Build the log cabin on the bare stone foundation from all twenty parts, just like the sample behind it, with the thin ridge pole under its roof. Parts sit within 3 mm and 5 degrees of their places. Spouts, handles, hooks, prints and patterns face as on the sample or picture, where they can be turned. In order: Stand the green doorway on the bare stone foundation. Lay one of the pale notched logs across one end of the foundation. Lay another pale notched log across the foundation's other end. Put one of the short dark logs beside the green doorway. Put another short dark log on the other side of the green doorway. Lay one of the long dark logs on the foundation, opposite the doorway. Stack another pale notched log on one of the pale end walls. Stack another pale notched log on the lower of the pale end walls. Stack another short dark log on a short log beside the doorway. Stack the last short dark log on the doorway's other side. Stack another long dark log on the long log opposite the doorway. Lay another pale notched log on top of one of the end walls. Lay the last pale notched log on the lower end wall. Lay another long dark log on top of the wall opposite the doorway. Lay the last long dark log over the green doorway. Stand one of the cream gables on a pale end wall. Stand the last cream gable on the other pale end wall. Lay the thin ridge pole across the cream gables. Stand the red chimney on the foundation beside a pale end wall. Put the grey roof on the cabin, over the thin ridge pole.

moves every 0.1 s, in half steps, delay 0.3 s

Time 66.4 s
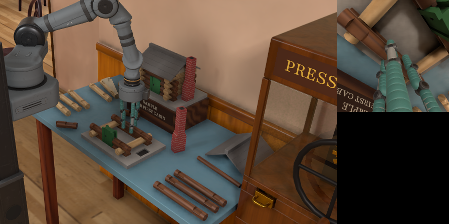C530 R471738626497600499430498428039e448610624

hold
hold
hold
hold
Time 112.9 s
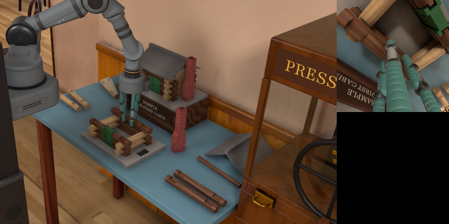C530 R471730626497600499431497428039e440606623

hold
hold
hold
R500500500500500500515
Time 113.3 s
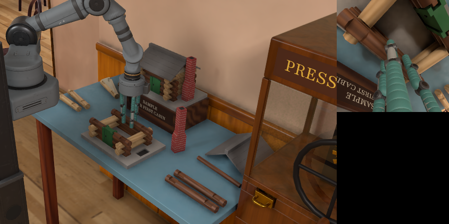C530 R471732626497600499431498428039e441608623

hold
hold
hold
hold
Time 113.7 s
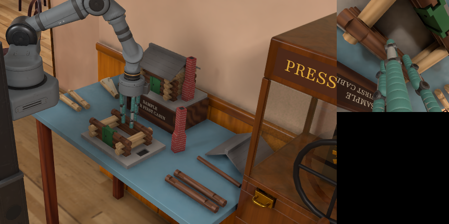C530 R471732626497600500431498428046e441608623

hold
R500492500
R500482500
R495466503
R488452509e469466503
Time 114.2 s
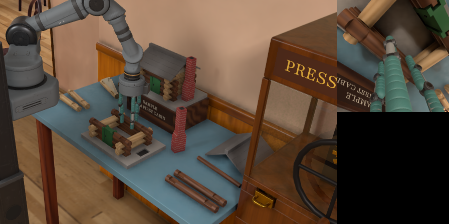C530 R471732626497600500431498428054e441608623

R465452527e452462514
R440460546e439466523
R420472562500502500500e431468532
R413482568
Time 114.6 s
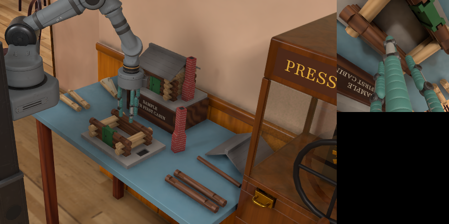C530 R469724628498600500431498428054e437603623

R408494571
R409498574500502500500
R409506574
R408516571500502502500
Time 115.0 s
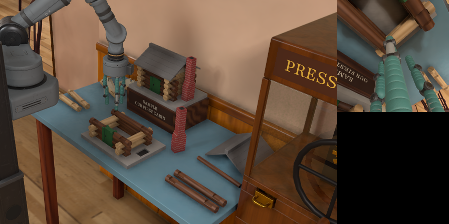C530 R450718643498600500430498429054e420595632

R408524571500502502500
R410528572502502500500
R410530570e441524544
R410532570e439528544
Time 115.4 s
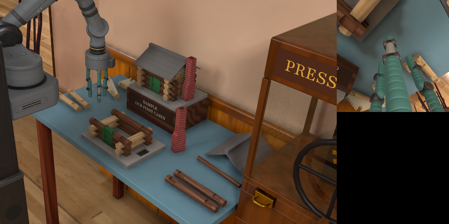C530 R430721658498600498429498430054e407596642

R412534570502502500500e440534546
R415536569
R418538563
R428538557
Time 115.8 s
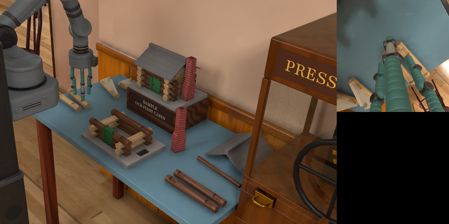C530 R411728673499600499428498431054e394602652

R450530540502502500500
R472522522
R490510508502500500500
hold
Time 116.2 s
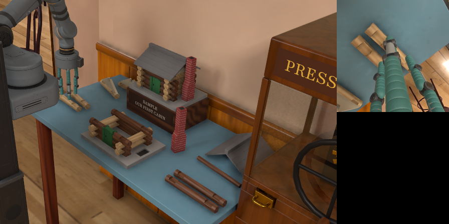C530 R396736685499600499427498431054e384609661

hold
hold
R502510500
R504520501
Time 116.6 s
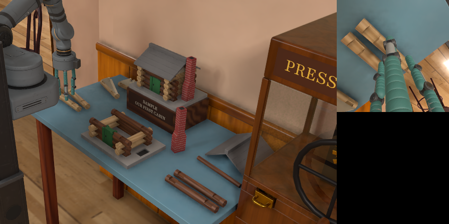C530 R394737686499600499427499431054e383611662

R502522500
R500520498
R500520500
R500522500
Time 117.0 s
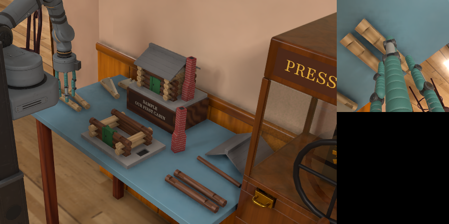C530 R395740686499600499427499431054e384612663

R500520500
R500514500
R502508500
hold
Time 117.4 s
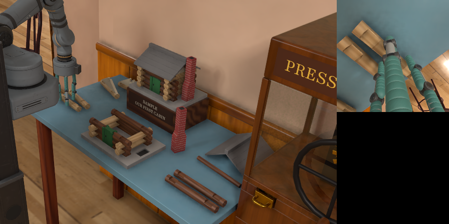C530 R395745686499600499427499431054e385616664

R500500500
hold
R498500500500500500475
hold
R500500500
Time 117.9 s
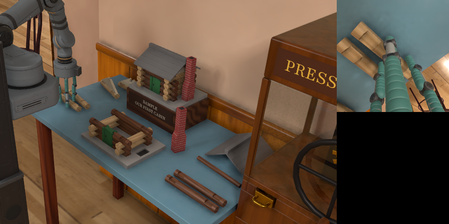C530 R395746686499600499427499431054e385618665

hold
hold
hold
hold
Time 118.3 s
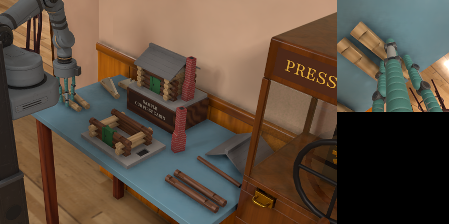C530 R395746686499600499427499431040e385618665

hold
R500498500
R500492500
R500484498
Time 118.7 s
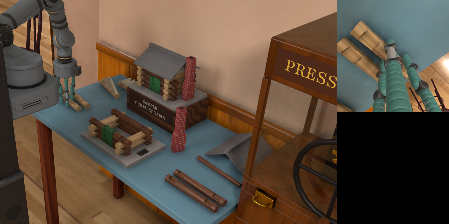C530 R395746686499600499427499431039e385618665

R503466497500498500500
R510450492500494500500
R527442473500486500500
R546442453500476500500e525450454
